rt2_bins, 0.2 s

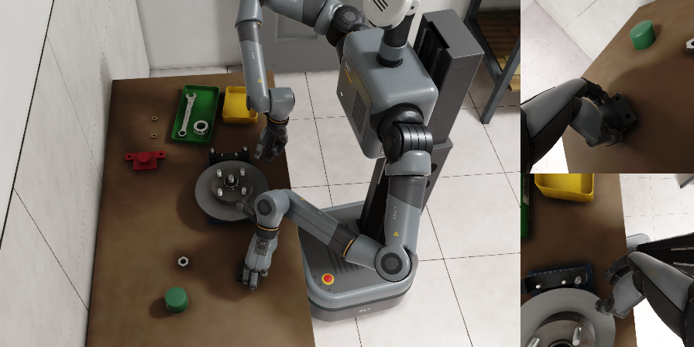R 374 -58 85, 57 42 -71, -57 -42 -70, 40, tips 17 18 124, 26 75 125, 6 75 124, -13 40 67. L 478 290 20, 0 0 -100, -48 -88 0, 61, tips 19 -8 124, 27 -86 125, 6 -86 124, -14 -43 56. Base. Camera 638 984 1426, -15 -58 -80, -97 23 1

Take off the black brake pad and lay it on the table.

0 128 128 128 128 128 128 148 128 128 128 128 128 128 128 128 128 128 128 128 128 128 123 127 129 130 131 127 128 128 128 128 128 128 128 128 128 128 128 128 128 128
